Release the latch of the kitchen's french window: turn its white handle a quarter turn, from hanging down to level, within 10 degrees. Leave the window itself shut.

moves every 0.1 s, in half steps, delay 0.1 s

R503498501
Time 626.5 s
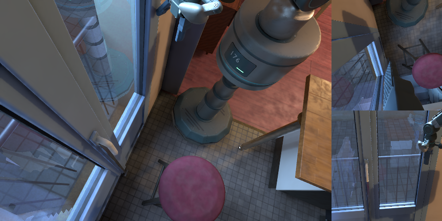C567 R527626363501600500561500421090e591494384

R509498495503498501500
R515498484505494502500
R526500462510488503500
R536500444515482505500
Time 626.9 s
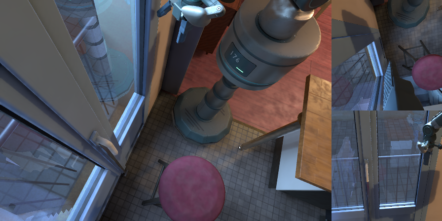C567 R528626361500600503564502423090e591493383

R539500428522476507500
R535500423524472508500
R522500423524472508500
R514498429524472508500
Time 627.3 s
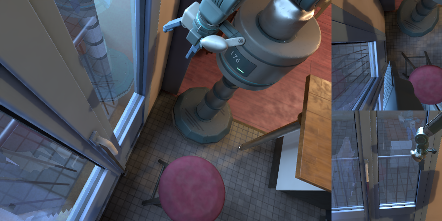C567 R535626346493598518576517437090e594494374

R502496433524470508500
R495494436524470508500
R487494437524472508500
R481494439524472508500
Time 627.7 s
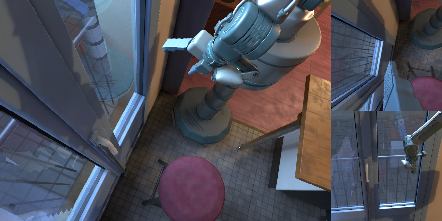C567 R534626332482593533585532458090e593498362

R476494443524470508500
R473492444524470508500
R469492446524470508500
R467494446524472508500
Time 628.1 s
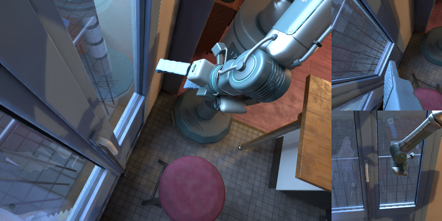C567 R529625319469584544589542483090e591505349

R465496447524472508500
R463496448522470509500
R463496448522470509500
R463496448525470510500
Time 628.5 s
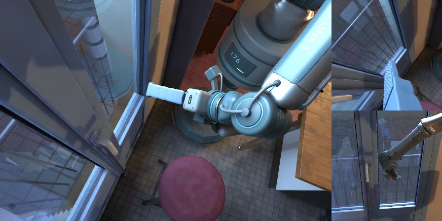C567 R521624307455574550588547510090e590513338

R464498449525470510500
R464500449525470510500
R465502451525470510500
R465504451525470510500
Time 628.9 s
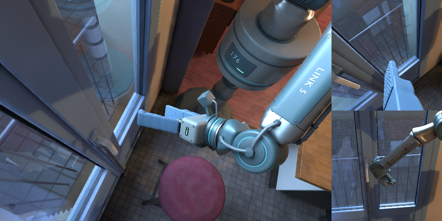C567 R514624296440561551580548536090e589522328

R465508451524470508500
R465510451524470508500
R465512453523470510500
R466514455523470510500
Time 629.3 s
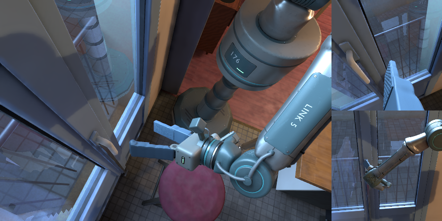C567 R506627285427549547567543560090e587532320

R467518459522472509500
R469520463522472509500
R474518471517478506500
R483512483512484504500
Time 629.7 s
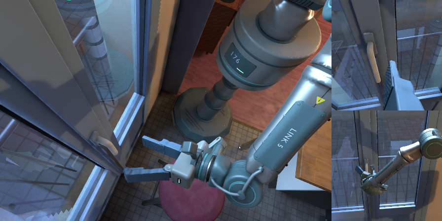C567 R500631276416537539551535578090e586541314

R491504493505490502500
R496500501503496501500
hold
hold
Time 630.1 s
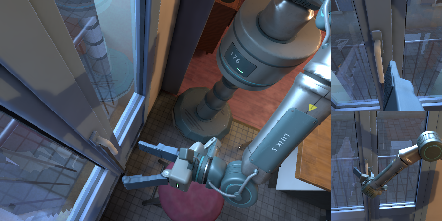C567 R498633274413534536547532583090e585544313

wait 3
R500494506
R501494508
hold
hold
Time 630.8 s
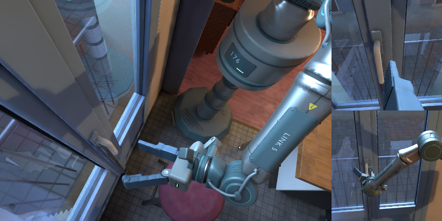C567 R498632274413534536547532583090e585544313

hold
R492512507506498498500
R480532514511494496500
R461558521521492492500
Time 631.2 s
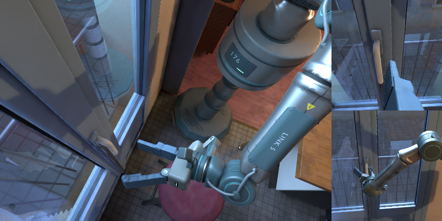C567 R497634275413534536546529584090e585544313

R447574524526490490500
R438582523527488488500
R436576518524488489500
R445560512519492493500
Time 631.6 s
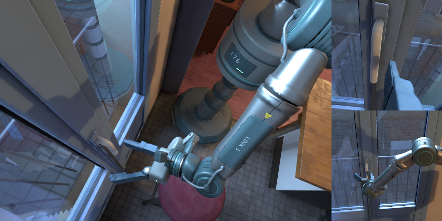C567 R485650279413534536542510590090e577556312

R455546504513494495460
R467528502507496497460
R477516502504496499460
R490504502502498499460
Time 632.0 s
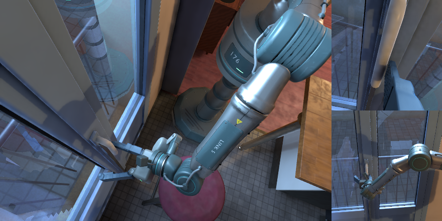C567 R477659280413534536539501592074e571568312

R497498503500498500460
R501496502500498500460
R501498504500500500469
hold
